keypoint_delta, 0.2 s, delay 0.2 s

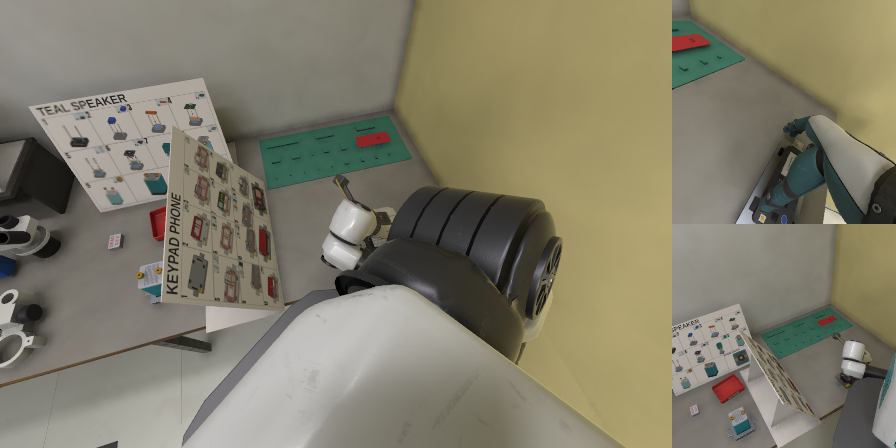R 101 638 352, -10 98 17, 92 3 39, 96, tips 15 -12 123, 24 106 124, 6 106 125, -10 40 66, -21 39 59. Base. Head -50 60. Camera 684, -1 87 50, 100 1 0

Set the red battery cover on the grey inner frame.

R492498497500500501501499501t500500500i500500501m500501500l500500500 B500500500 E500500
